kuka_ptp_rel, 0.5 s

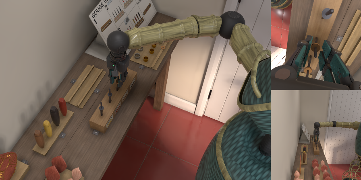R joints 80 34 99 104 83 95 -43, 721 -48 130, 0 1 -100, 93 38 0, 27. Torso joints 628. Base. Camera -61 630 1497, 41 -41 -81, -68 -74 3

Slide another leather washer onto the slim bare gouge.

PTP_REL {A1 3.55, A2 2.78, A3 2.04, A4 0.02, A5 4.00, A6 2.91, A7 -2.48}
SET_torso({t1 0.9})
